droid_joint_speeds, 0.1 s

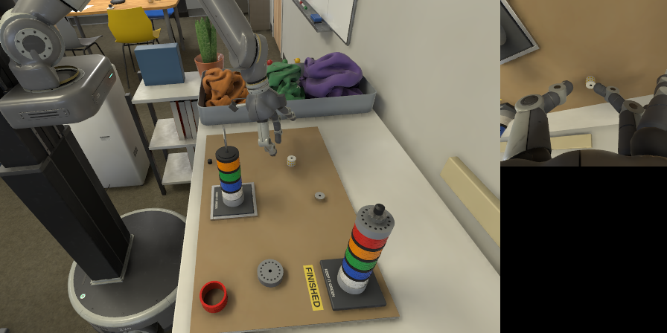R joints -28 51 -42 109 54 32 -128, 637 -84 103, 23 -11 -97, 42 91 -1, 37, tips 0 -32 176, 30 124 157, 0 29 178, -30 124 157. Torso joints 843. Base. Camera 520 -766 626, 4 75 -67, 99 -10 -5

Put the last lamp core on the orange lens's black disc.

[0.06, 0.38, -0.01, -0.55, -0.19, 0.20, 0.28, 0.75, 0.000, 0.000, 0.000, 0.000, 0.000, 0.000, 0.000, 0.000, 0.000, 0.000, 0.000, 0.000, 0.002, 0.000, 0.000, 0.00]
